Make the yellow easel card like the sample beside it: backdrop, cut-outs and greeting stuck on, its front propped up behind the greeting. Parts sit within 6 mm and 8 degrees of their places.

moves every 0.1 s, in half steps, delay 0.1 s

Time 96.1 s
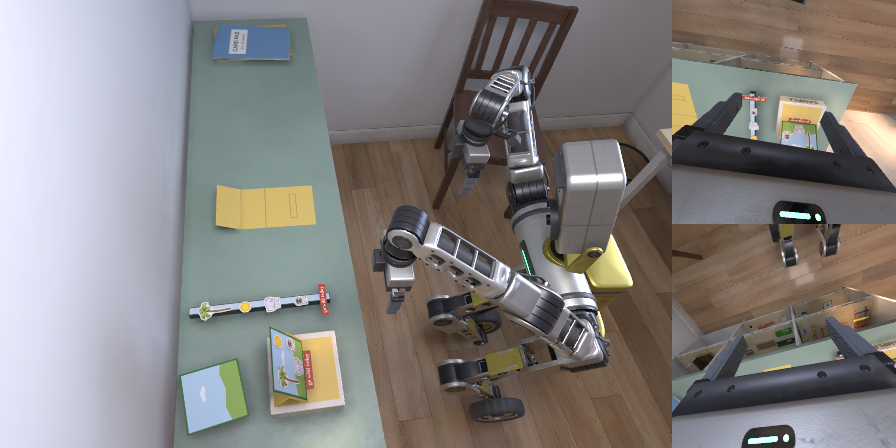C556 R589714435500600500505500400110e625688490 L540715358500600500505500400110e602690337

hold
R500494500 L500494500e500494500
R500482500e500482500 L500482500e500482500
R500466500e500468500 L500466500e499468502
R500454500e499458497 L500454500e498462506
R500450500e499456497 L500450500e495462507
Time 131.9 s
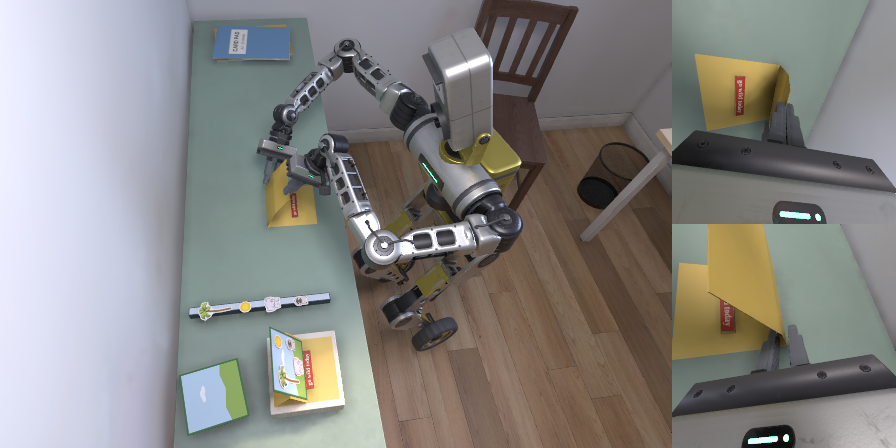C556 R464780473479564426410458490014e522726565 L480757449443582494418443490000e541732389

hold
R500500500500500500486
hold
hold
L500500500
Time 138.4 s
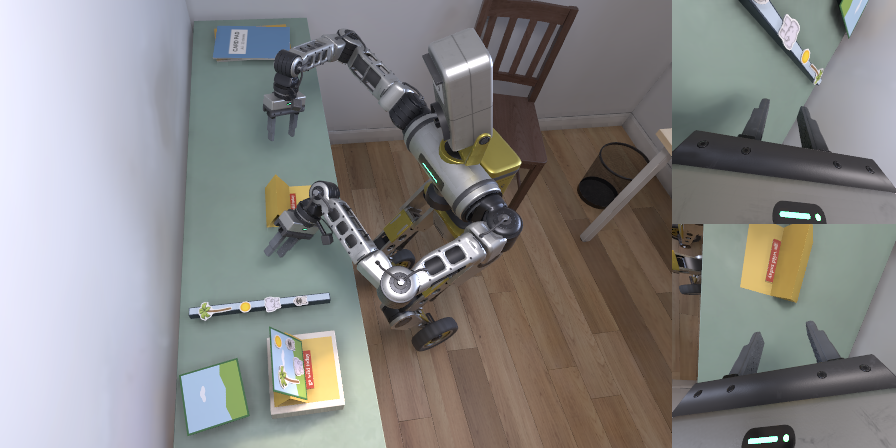C556 R475744491490596474421477443060e519715561 L473763399442570458441428462040e550736367

R526518531533482490500 L472492392496474505500
R513530516531484489500 L470494392496474505500
R504524506520492493500 L470496392495476507500
L472498392495476507500
L472500392495476507500
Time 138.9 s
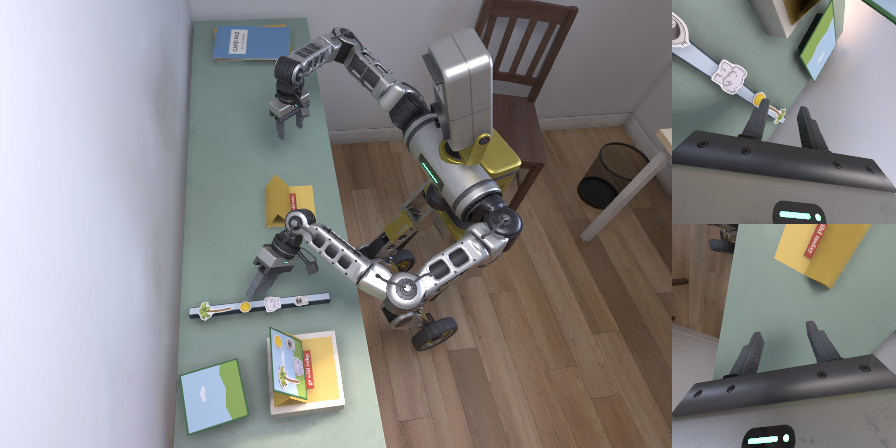C556 R480747498500600500429500429060e516712557 L464761368452566442455425452040e552735363

L472506397492476508500
L478514419492476508500
L487520444494478508500
L494514474496486505500
hold
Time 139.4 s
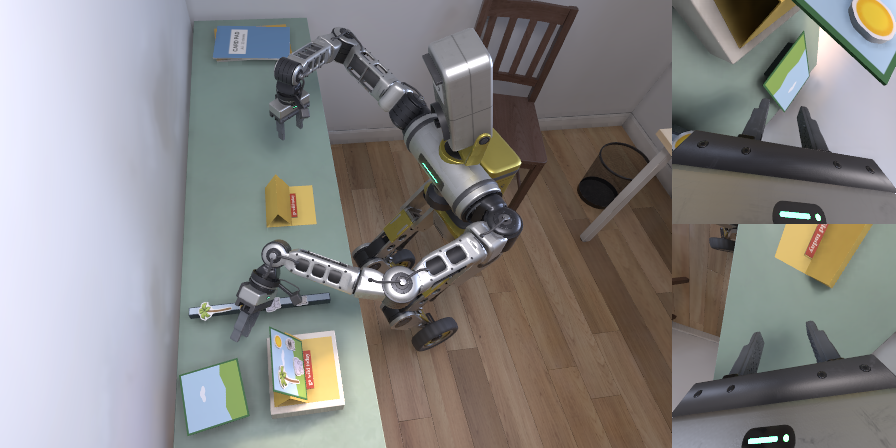C556 R480747498500600500429500429060e516712557 L458764344463560429472420447040e549735367

L499500502
hold
hold
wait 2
L496514494
L495530487
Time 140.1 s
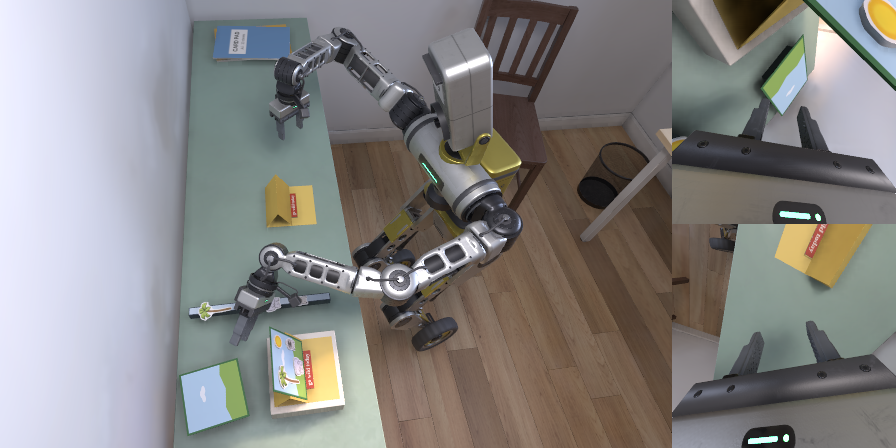C556 R480747498500600500429500430060e516712557 L458764343464559428473419447040e549735368

L493546482
L492552479
L489552474
L489546474500502500500
L488530473
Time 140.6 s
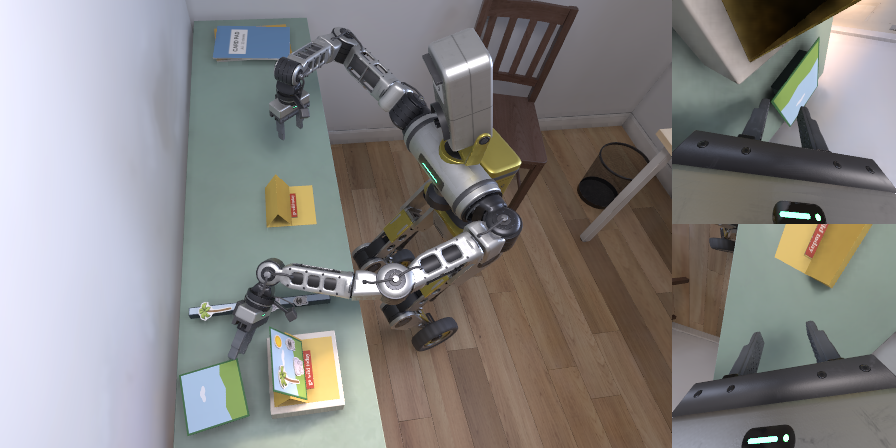C556 R480747498500600500429500430060e516712557 L456776337464559428473419447040e547740372

L487514475
L491492485497500503500
L496478494491500505496
L500474496491500505500
L502470496491500505495
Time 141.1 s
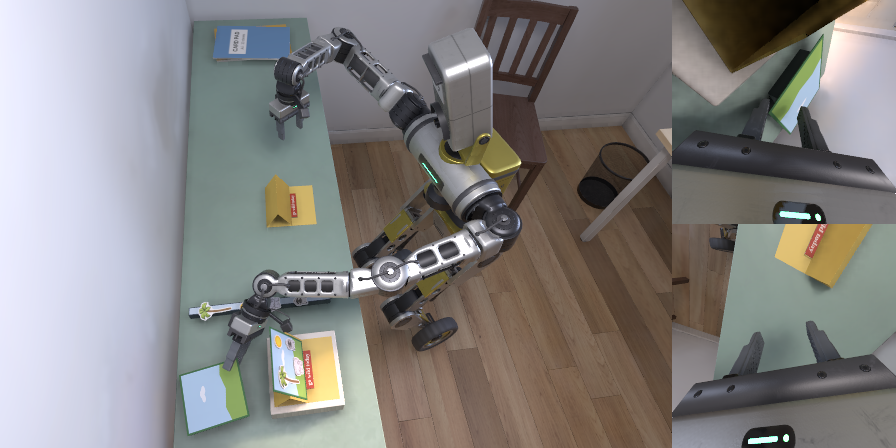C556 R480747498500600500429500430060e516712557 L453778333463556426474417450037e546740376

L500474500489500506500e504490484
L497472497486500507478
L496472494487500505500
L498476495489500506500
L499484497
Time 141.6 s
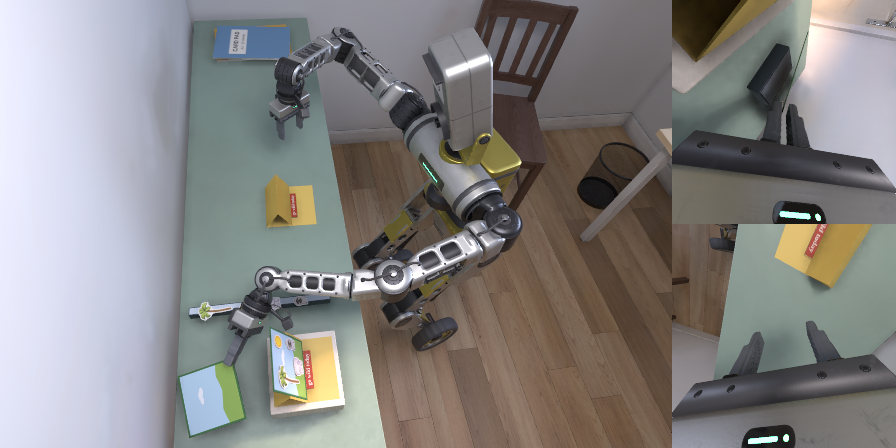C556 R480747498500600500429500429060e516712557 L453770331460546421479411459009e547738372

L501494498497500501500
hold
hold
L500500500500500500491
hold
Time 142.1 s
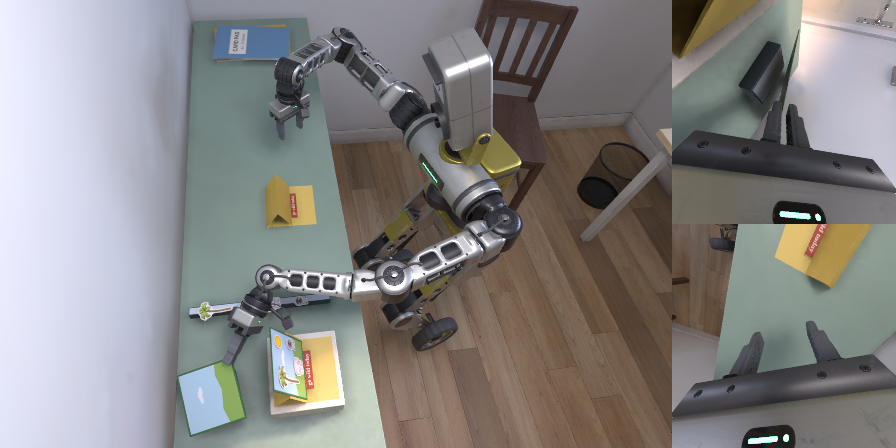C556 R480747498500600500429500430060e516712557 L453768331459542419481409462009e547738372

hold
hold
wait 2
L500486500
L500472500
L500464500
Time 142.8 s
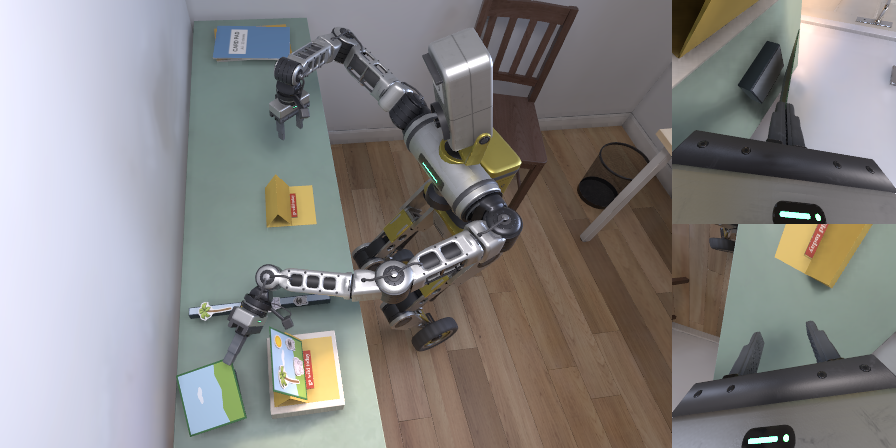C556 R480747498500600500429500430060e516712557 L453767331459542419481409462000e547738371

L500464500
L500456500
L504442502
L511422505
L517406505
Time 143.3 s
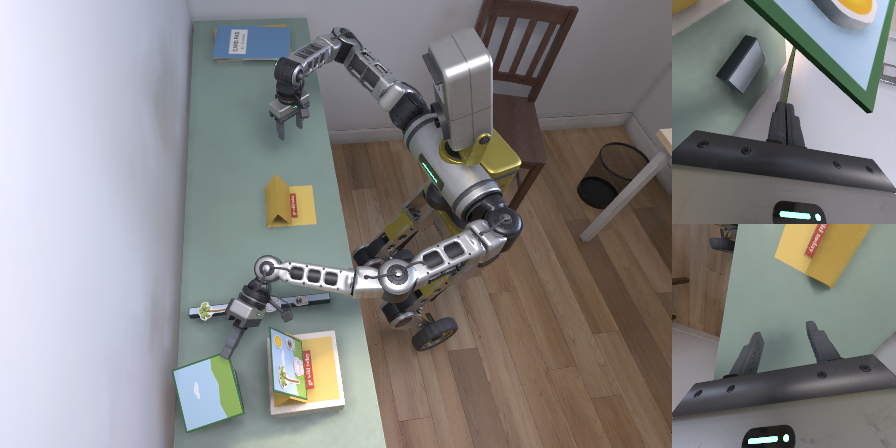C556 R480747498500600500429500430060e516712557 L453755331459543419481410462000e548732369

L525400508
L532400511e517448475
L538402514
L539408515
L537426511
